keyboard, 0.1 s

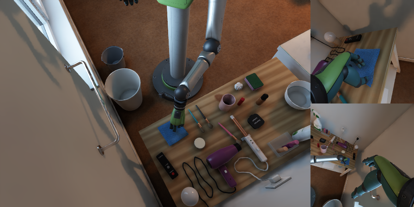R -132 471 640, 0 100 0, 24 0 -97, 96, tips 15 -12 123, 21 106 124, 4 106 125, -13 107 122, -28 104 102. L 6 1094 330, 0 100 0, 24 0 97, 35, tips 14 -22 125, 24 -72 125, 6 -72 126, -10 -40 66, -22 -39 60. Camera 1112, -9 92 38, 100 10 0

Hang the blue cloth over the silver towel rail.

L> x9 thumb 0 -2 0 index 0 3 0 middle 0 2 0
